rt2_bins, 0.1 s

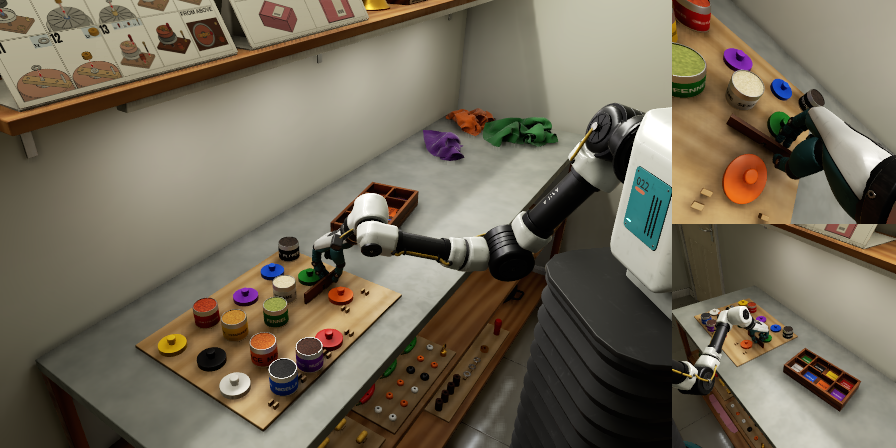R 536 -397 34, 0 0 -100, 74 -67 0, 16, tips 15 31 124, 24 63 125, 6 63 125, -10 41 66, -21 39 59. Base. Camera 631 676 792, -9 -86 -50, -99 11 -1

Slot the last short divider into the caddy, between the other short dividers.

0 128 128 128 128 128 128 227 128 131 128 128 124 128 128 123 128 128 128 128 128 128 128 128 128 128
